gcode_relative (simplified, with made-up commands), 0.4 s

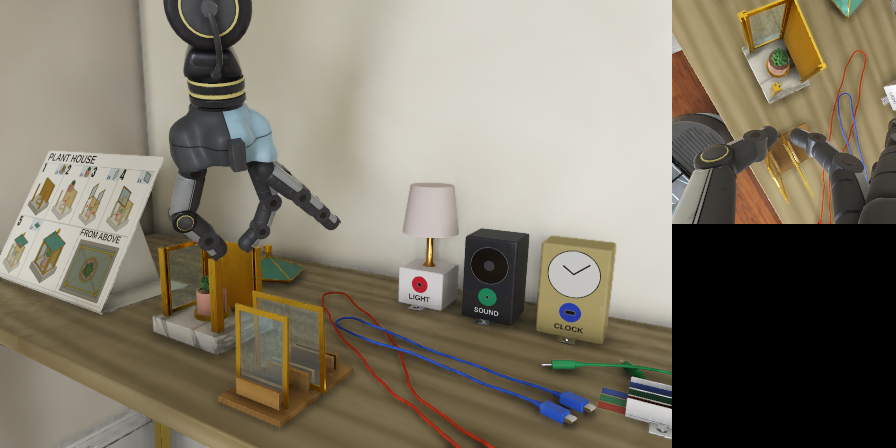R 600 -103 177, 31 14 -94, 72 -68 14, 14, tips 0 -20 176, 30 125 157, 0 18 178, -30 125 157. Camera 66 -447 318, 92 35 -19, 36 -93 0

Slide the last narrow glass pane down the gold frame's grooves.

G91 G1 X-32.8 Y-38.8 Z-11.4 A0.2 B-0.1 C15.2 S14.3
